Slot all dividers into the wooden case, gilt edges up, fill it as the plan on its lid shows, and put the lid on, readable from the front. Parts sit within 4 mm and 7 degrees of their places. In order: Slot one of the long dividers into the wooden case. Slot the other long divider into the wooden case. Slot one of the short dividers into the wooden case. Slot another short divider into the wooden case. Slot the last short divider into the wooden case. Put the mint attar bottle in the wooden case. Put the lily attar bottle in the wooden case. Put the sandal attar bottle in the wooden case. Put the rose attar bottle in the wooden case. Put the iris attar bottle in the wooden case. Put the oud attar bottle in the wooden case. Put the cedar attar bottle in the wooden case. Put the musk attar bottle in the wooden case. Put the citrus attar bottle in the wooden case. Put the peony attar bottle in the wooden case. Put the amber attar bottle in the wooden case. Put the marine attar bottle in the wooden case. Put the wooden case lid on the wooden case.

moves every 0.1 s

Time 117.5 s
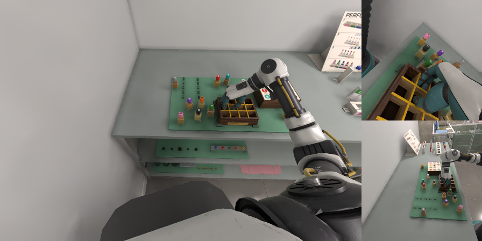C555 R558633359494600499400494502021t515528625i524565626m506562624r490541563l479539559e596601286

R497485499501501500500m500508502
R498477502501504500500m500508502r500499501l500500501
R500473505500510500500m500503501r500499501
R502472515499515499500m500497500
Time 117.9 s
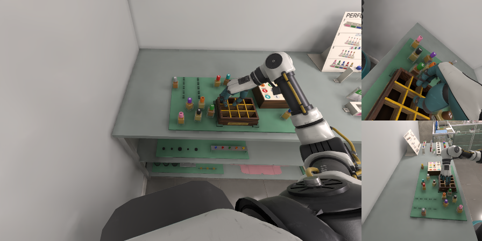C555 R558625361494600500401495511024t515528625i524565626m506570626r490541565l479539560e599597286

R504473527499518499500m500496499r500499501
R505477539499519498500m500496499
R505483546500520498500
R505489550500520498500
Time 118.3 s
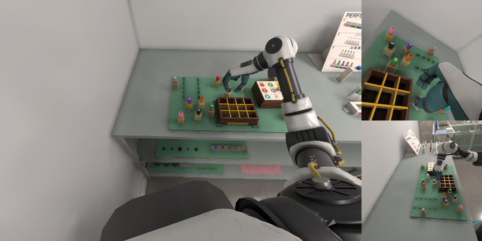C555 R560617377496600499407497537022t515528625i524565626m506565625r490540566l479539560e592597295

R506494550500520498500
R507498550500519498500
R507501550500519498500
R506504546501519498500
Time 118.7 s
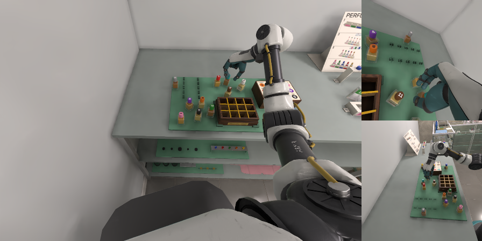C555 R563617397497600499420499559022t515528625i524565626m506565625r490540566l479539560e576594309

R505506540501520498500
R504507530501519497500
R503506520501516497500
R502505510501511498500
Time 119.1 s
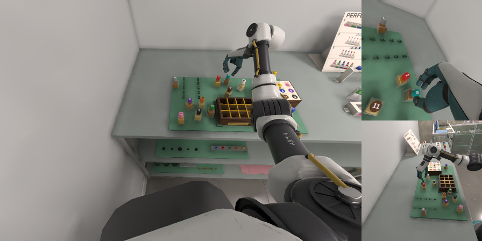C555 R565620408500600499436500577022t515528625i524565626m506565625r490540566l479539560e567590315

R501502504501506499500
hold
hold
hold
R499503498501504500500t500498500i500502500m500503500
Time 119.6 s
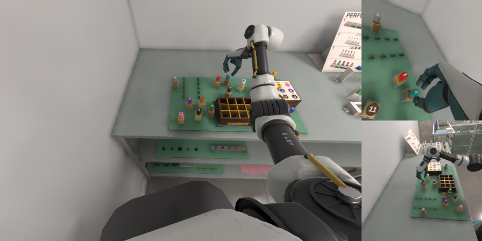C555 R566621409500600500438500579022t515528625i524565626m506565625r490540566l479539560e567590316

R499509499501508500500
R499515499501507500500i500502500
R499515499
R500510498500501500500
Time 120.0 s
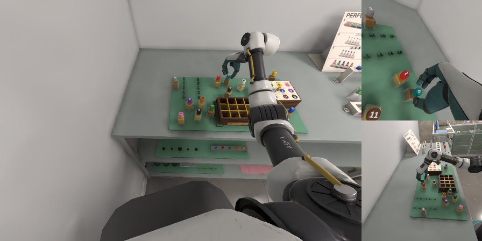C555 R565626409500600501445499583026t515526625i524568626m506568625r490540566l479539560e566594313

hold
R499498499
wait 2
Rt500507500i500494500m500495500
hold
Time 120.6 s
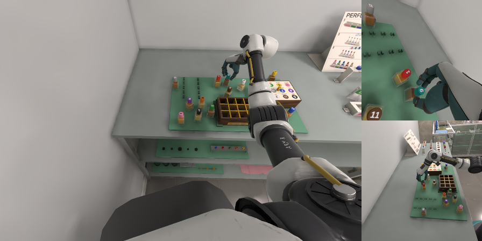C555 R566627409500600500445500583024t515528625i524566626m506567625r490540566l479539560e566594313

Rt500507500i500494500m500495500
Rt500506500i500494500m500495500
Rt500501500i500496500m500495500
Rt500500499i500499499m500497500
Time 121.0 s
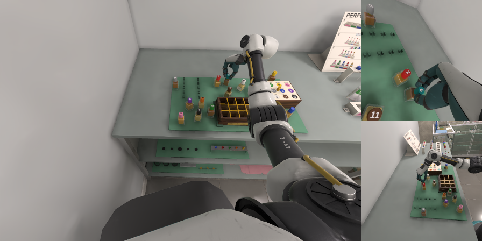C555 R565627409500600500445500583013t515532626i524561626m506561626r490540566l479539560e566594313

Rt501508498i499496499m500498499l500500499
Rt501514496i499495498m500498498r500500498l500500498
Rt501513497m500497498r500500497l501500497
Rt501511497r500500497
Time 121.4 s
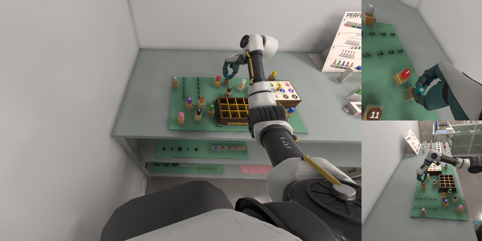C555 R565627409500600500445500583012t514534625i524560626m506561625r490540564l479539558e566594313

Ri499494498m500495498r500500497l501501497
R500497498r500500497
R499492498
R499484498r500500497l500500498
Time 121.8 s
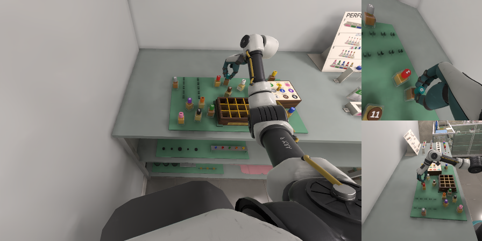C555 R566627409500600500445500583012t514534625i524560626m507561625r491540561l479540555e567594313

R500478498500504500500
R501476496500510500500
R502476492500516500500t502511497i498493498r499501498l500501498
R504476486500518499500t502513496m499494498
